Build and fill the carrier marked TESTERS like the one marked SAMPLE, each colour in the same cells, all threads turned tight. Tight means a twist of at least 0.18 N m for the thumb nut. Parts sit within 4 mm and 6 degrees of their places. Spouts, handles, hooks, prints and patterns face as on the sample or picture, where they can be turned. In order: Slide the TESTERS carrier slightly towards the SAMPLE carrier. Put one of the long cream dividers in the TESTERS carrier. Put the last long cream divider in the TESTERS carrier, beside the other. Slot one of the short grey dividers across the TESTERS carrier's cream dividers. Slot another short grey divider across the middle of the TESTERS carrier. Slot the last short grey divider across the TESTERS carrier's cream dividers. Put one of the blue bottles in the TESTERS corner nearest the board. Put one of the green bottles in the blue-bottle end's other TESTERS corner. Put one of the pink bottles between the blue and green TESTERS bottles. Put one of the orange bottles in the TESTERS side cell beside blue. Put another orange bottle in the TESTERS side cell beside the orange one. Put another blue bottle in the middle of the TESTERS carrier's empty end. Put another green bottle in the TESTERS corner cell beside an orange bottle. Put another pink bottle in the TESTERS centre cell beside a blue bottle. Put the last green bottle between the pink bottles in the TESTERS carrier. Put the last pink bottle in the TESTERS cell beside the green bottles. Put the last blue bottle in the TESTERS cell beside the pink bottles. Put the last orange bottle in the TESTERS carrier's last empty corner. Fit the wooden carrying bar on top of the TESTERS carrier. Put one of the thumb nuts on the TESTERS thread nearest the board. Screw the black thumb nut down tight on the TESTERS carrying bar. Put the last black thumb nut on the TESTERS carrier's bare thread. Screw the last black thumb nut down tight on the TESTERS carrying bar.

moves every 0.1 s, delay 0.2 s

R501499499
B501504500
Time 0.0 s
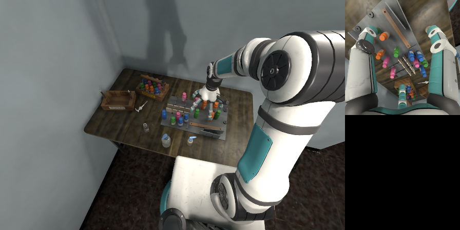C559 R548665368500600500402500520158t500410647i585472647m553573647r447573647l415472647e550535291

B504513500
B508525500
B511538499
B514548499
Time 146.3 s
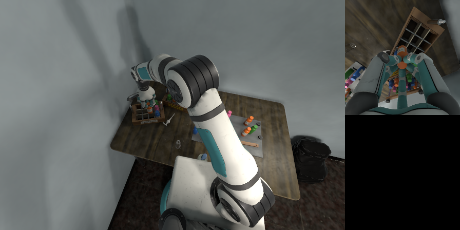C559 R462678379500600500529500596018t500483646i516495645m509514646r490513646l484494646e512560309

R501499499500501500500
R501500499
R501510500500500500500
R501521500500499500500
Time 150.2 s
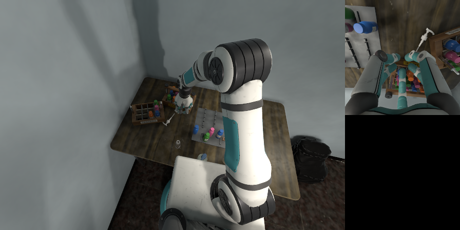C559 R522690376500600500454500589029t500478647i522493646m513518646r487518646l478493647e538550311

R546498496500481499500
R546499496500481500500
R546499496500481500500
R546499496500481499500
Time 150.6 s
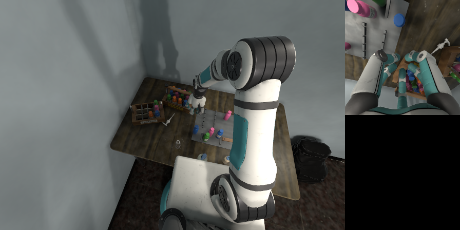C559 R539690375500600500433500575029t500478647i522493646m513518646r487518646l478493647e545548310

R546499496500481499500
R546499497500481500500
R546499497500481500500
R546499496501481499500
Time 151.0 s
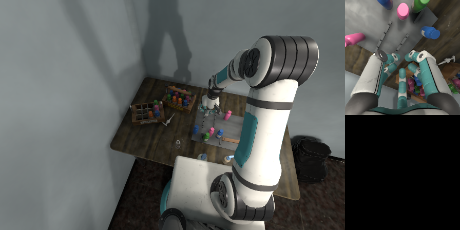C559 R561690374500600500413500550029t500478647i522493646m513518646r487518646l478493647e556547310

R546498496501481499500
R546498496500481499500
R546499496500481500500
R545499496500481500500
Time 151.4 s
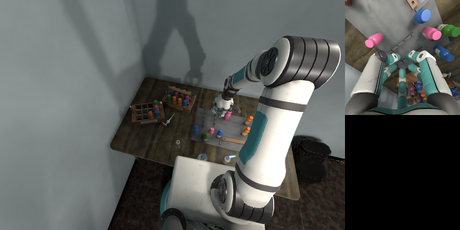C559 R580689373500600500403500524029t500478647i522493646m513518646r487518646l478493647e565548309

R546499496500481499500
R546499496500481499500
R546499496500481500500
R546499496500481500500
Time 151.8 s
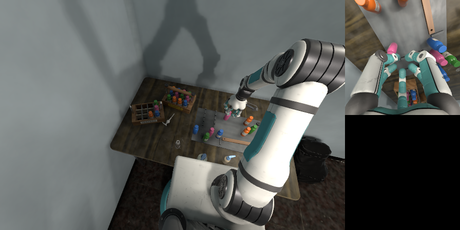C559 R597689371500600500400500499029t500478647i522493646m513518646r487518646l478493647e572549309

R546499496500481499500
R547499497500483499500
R549501496500485499500
R544507496500489500500
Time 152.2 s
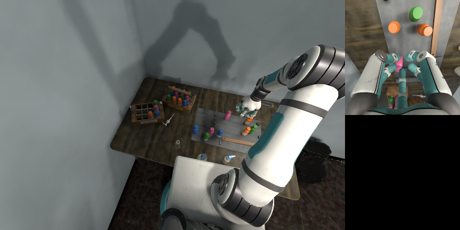C559 R617689370500600500404500472029t500478647i522493646m513518646r487518646l478493647e581553308

R532515497500494500500
R517515498
R506507499
R501500500501500499500
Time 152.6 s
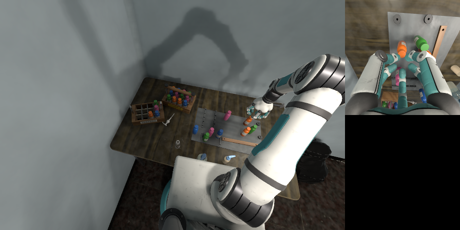C559 R633694369499600499409499459029t500478647i522493646m513518646r487518646l478493647e590559309

R499499499
hold
R499504499
R499513500500499500500
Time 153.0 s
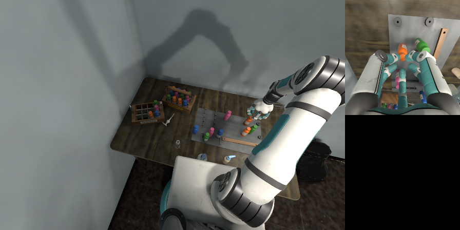C559 R634695369500600500409500459029t500478647i522493646m513518646r487518646l478493647e592560309

R499519500
R499519499
R499513499
R500505499
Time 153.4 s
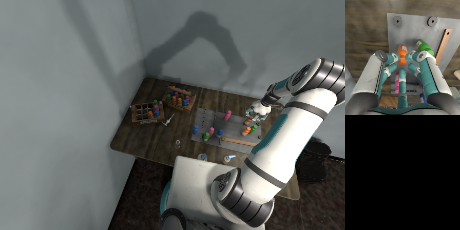C559 R634702369500600500409500458029t500478647i522493646m513518646r487518646l478493647e593565312

hold
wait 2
Rt500503500i497501500m498497500r502498500l504501500
Rt500505500i496501500m497496500r503497500l505502500
Rt500505500i496501500r503496500l506502500
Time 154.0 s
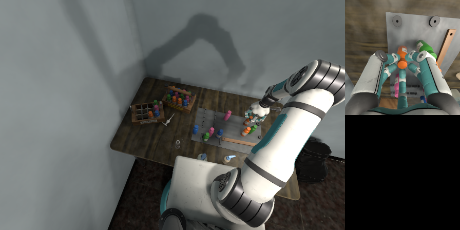C559 R634703369500600500409500458028t500478647i521493646m513518646r487518646l479493647e594565312

Rt500505500i495501500m497496500r503496500l506502499
Rt500501500i495501500m500499500r501498500l501500499
Rt500501499i499500499m499498499l503501498
R499500499t500506496i493502495m495493495r505493495l510503495
Rt500511494i487504492m491488492r509488492l516505492
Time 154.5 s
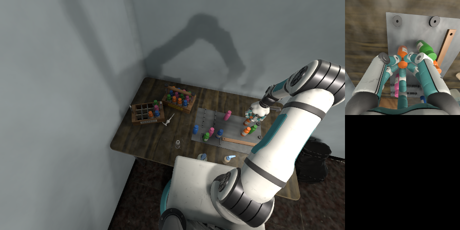C559 R634703369500600500409500458021t500482647i517494647m511515647r489515647l482494647e594565312

R500493499t500510495i488504493l515505492
R500481499r507489493l513504493
R496466499l513504493
R488455499500499500500m492490493
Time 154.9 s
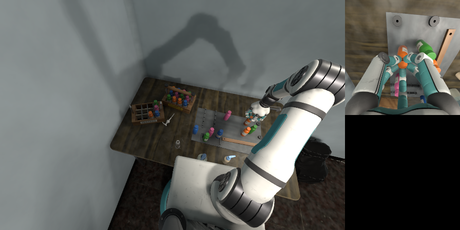C559 R634700369500600500409500458019t500483646i517494646m510514646r490514646l484495647e593563311

R477453501i488504493m491489492l514504492
R465459501500499500500t500511494i486505492m490488491r508487491l516505491
R455469501t500512494i485506491m489486490r510486490l518506490
R449478501500498500500t500513493i484506491r510485490l518506489
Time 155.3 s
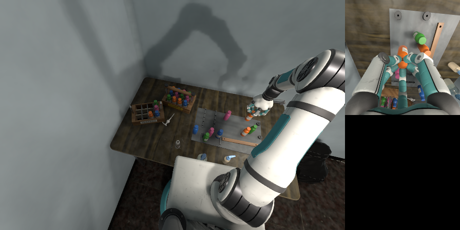C559 R627684369500600500410501457019t500483646i516494646m510514646r490514646l484495647e587554306

R447486502
R446492502500498501500
R445495502500498501500
R445497502500498501500
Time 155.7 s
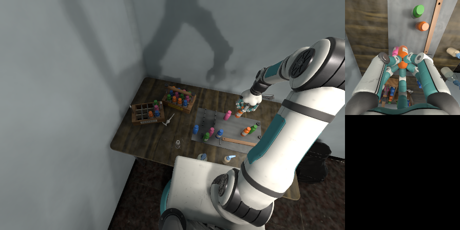C559 R602676371501600501411501455018t500483646i516495646m510514646r490514646l484495647e572544301

R445498501500498501500
R445498501500498500500
R445498501500498500500
R445498502500498501500
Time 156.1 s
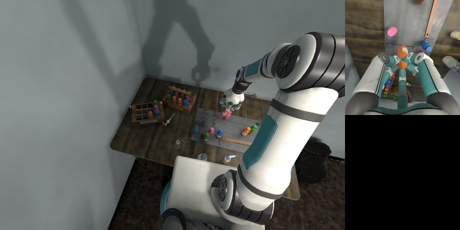C559 R578675372501600500412501452018t500483646i516495646m510514646r490514646l484495647e562541300

R445498502
R445498502500499501500
R446498501500498501500
R446498501500498501500
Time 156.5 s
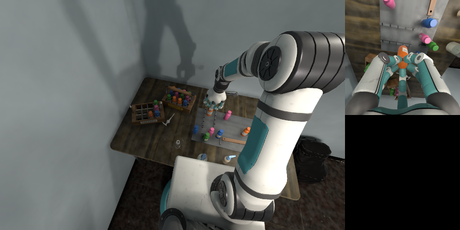C559 R554674373501600500413501450018t500483646i516495646m510514646r490514646l484495647e553540300

R446498501500498501500
R445498502500498500500
R445497502500498500500
R446497501500498501500
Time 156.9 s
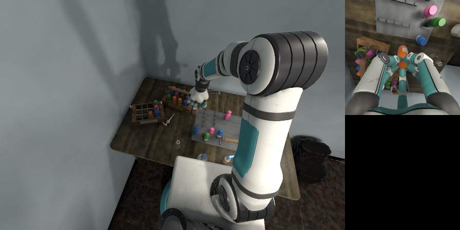C559 R531674374501600500415501448018t500483646i516495646m510514646r490514646l484495647e543541301

R446498501500498501500
R446498502500498501500
R445497502
R446498501500498501500
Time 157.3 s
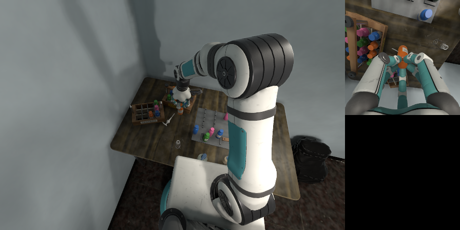C559 R507673375501600500416501445018t500483646i516495646m510514646r490514646l484495647e534544302

R446498501
R445497502501498501500
R445497501
R446498501500498501500
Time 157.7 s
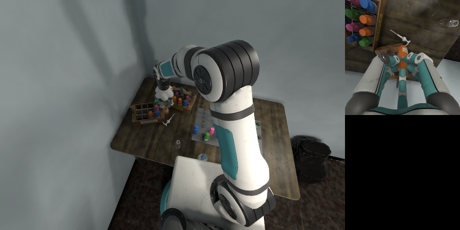C559 R483673376501600500418501443018t500483646i516495646m510514646r490514646l484495647e523549304

R447499502
R448500502500499500500
R456505501
R470513500
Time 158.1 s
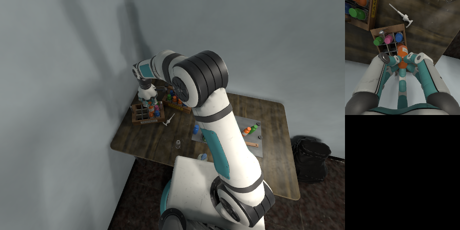C559 R460673378501600500419501441018t500483646i516495646m510514646r490514646l484495647e512558307

R485514499
hold
R500500499
hold
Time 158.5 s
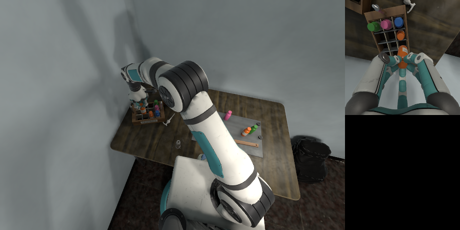C559 R452678378501600500419501441018t500483646i516495646m510514646r490514646l484495647e507563309

hold
R501510500500499501500
R502522500
R502533500
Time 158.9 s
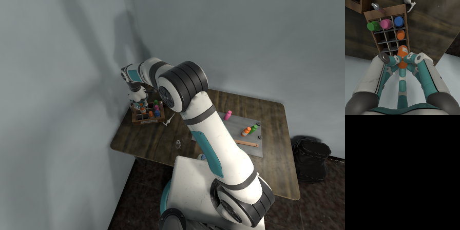C559 R451678378500600500419500441018t500483646i516495646m510514646r490514646l484495647e507564309

R501538499
R501538498
R501533499
R501524499
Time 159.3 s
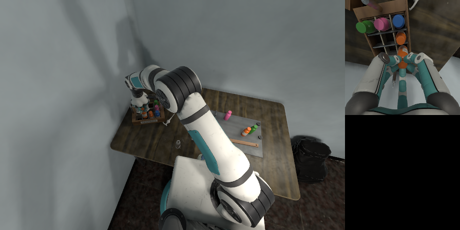C559 R452695378500600500420500440018t500483646i516495646m510514646r490514646l484495647e504573313

R501516499
R500508499
hold
hold
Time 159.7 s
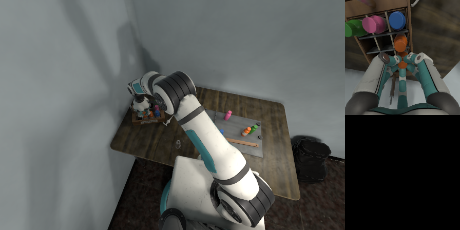C559 R452703378500600500420500440018t500483646i516495646m510514646r490514646l484495647e502578315

Rt500510495i486504492m490488492r508487491l516505491
Rt500506497i492503496m494493496r505492495l510503495
Rt500502499i497501499m498498499r502497499l503501499
Rt500500499i501500500m500500499r500501500l500500499
Rt500499500m500500499l499500500
Rm500500499r500500499
Rt500499500i501500500m500501500r499500500l499500500
Rt500498500i502499500m501502500r498502500l498499500
Rt500497500
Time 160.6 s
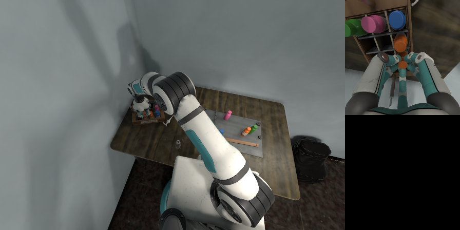C559 R451704378500600500420500440022t500481646i518494646m511516646r489516646l482494647e502578315

Rt500498500m501501500
hold
R501496499l499500500
R502485499
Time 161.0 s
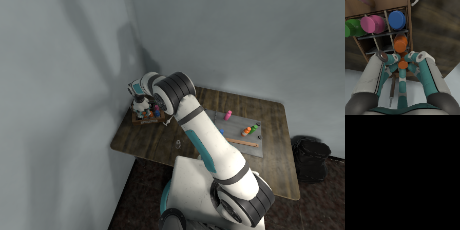C559 R452704378500600500420500440027t500479646i520493646m512517646r488517646l481494647e502578315

R504473498
R517467494i501500500
R532470489t500499500
R544480486500501500500
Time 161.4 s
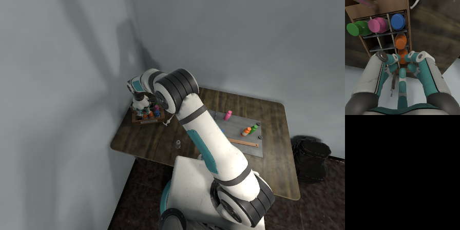C559 R455695377500600500420500440027t500479646i520493646m512517646r488518646l480494647e505570313

R550491485
R552497485500501500500
R552499484
R552499484500501499500
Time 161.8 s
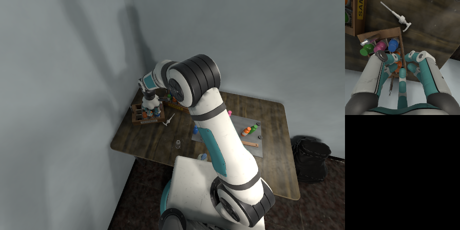C559 R474690372499600500419500441027t500478646i521493646m512517646r488518646l480494647e516557309

R552499484
R552499484500501499500
R552499484500502500500
R552498484
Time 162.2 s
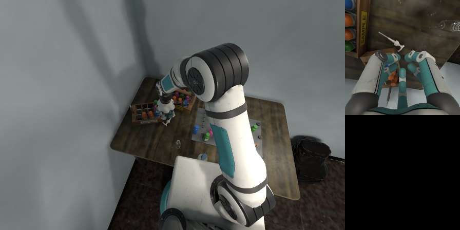C559 R493690366500600500418500442027t500478646i521493646m512517646r488518646l480494647e523551306

R552499484
R552499484500501499500
R552499485
R551500485500501499500
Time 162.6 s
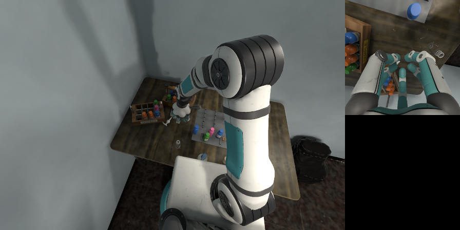C559 R518690359499600500417500444027t500478646i521493646m512517646r488518646l480494647e536543302

R548503485
R536510488
R523516493500501500500
R511512496
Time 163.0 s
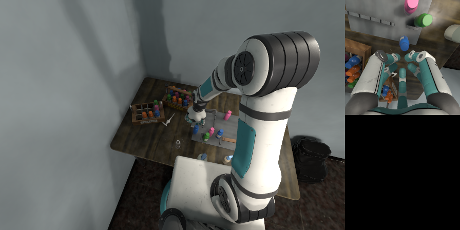C559 R537692353500600501417500445027t500478646i521493646m512517646r488518646l480494647e545541302

R504504498
hold
hold
R500508499t500499500i501500500m501501500r499501500l498499499
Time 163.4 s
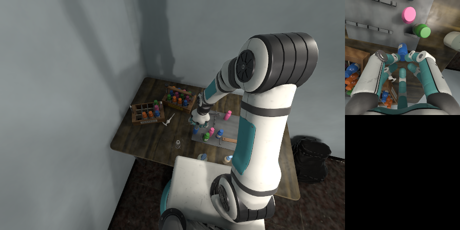C559 R540695353500600500416500445027t500478646i521493646m512517646r488518646l480494647e546543304

R500517499
R500520499l499499500
R501516499
R501509499
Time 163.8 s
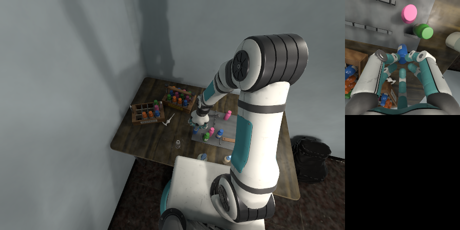C559 R540700352500600500416500445029t500477646i521493646m513518646r487518646l479493646e545545307

hold
hold
hold
Rt500503500i497501500m499498500r502497500l503502500
Rt500505500i496501500m498497500r503496500l505502500
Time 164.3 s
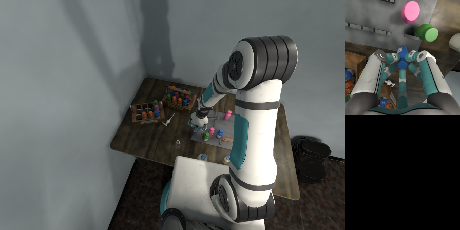C559 R540703352500600500416500445030t500477646i522493646m513518646r487518646l479493647e545548310

Rl505502500
Rt500505500i496501500m497497500r503496500l505502500
Rt500505500i496501500m497497500r503496500l506502499
Rt500501499i499500499m499499499r501498499l503501498
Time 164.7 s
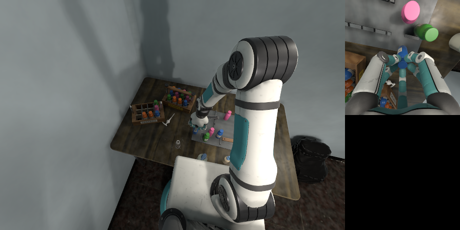C559 R540703352500600500416500445022t500481647i519494647m512516646r489515647l483494647e545548310

Rt500505497i492502496m495493496r505493495l509503495
Rt500510493i486505491m491488491r509487490l515505490
Rt500513493i482506490m489485490r511485489l518506489
Ri483506490r510486490
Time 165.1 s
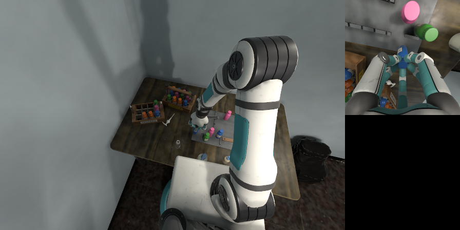C559 R540704352500600500416500445019t500483646i517494646m511514646r490514646l484495647e545548310

R500492499l517505490
R500481499t500511494
R495471501500503500500
R486466504500509500500
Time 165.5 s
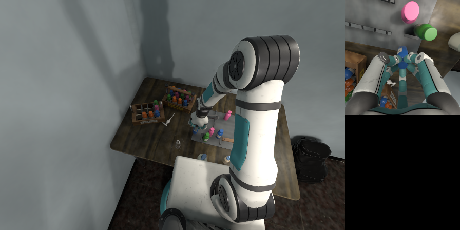C559 R540700352500600500416500445018t500483646i517495646m511514646r491514646l485495646e545546307

R480470506500515500500
R478480507499518500500
R478488507499518500500
R479492506500519500500
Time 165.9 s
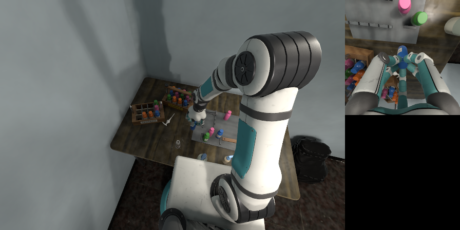C559 R532688355500600500407500462018t500483646i517495646m511514646r491514646l485495646e543541300

R479493506500519500500
R480494506500519500500
R480494506500519501500
R479494506501518501500
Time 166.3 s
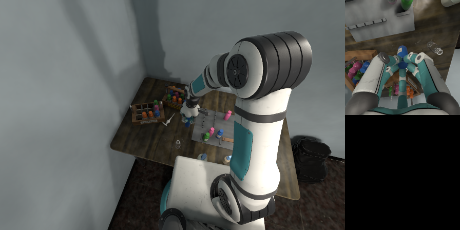C559 R523686358501600500401501490018t500483646i517495646m511514646r491514646l485495646e539541300

R479494506500518500500
R479494506500519500500
R480494506500519501500
R480494506500519501500
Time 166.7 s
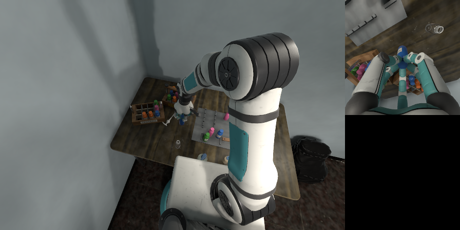C559 R514684361501600500402501517018t500483646i517495646m511514646r491514646l485495646e535542300

R479494506500519500500
R479494506500519500500
R479494506501519500500
R480494506501519501500i483506490m490486490r509486490l517504490
